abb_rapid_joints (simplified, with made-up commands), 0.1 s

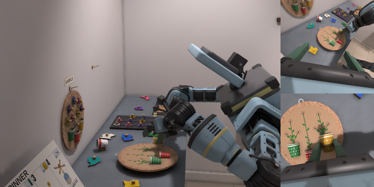R joints 119 14 -82 110 -118 100 91, 501 2 870, 43 0 -90, 0 -100 1, 38. L joints 65 82 -3 113 123 -72 151, 465 341 1049, 40 -71 -58, -86 -50 1, 110. Torso joints 306. Base. Camera 352 1472 1506, 16 -95 -26, -99 -16 -1
T_ROB_R: MoveAbsJ [118.9,13.9,-82.2,109.6,-117.7,99.5,90.9], v10, fine, tool0;
T_ROB_R: g_MoveTo 37.7;
T_ROB_L: MoveAbsJ [65.2,82.1,-2.5,113.1,123.4,-72.3,150.5], v10, fine, tool0;
T_ROB_L: g_MoveTo 110.0;
Set_torso [306.4];
Set_base [0.0,0.0,0.0];

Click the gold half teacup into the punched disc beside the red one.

T_ROB_R: MoveAbsJ [117.1,12.4,-83.8,108.9,-120.1,98.3,92.0], v200, fine, tool0;
T_ROB_R: g_MoveTo 31.8;
T_ROB_L: MoveAbsJ [65.3,82.1,-2.6,113.1,123.4,-72.3,150.6], v10, fine, tool0;
Set_base [0.1,0.2,0.0];
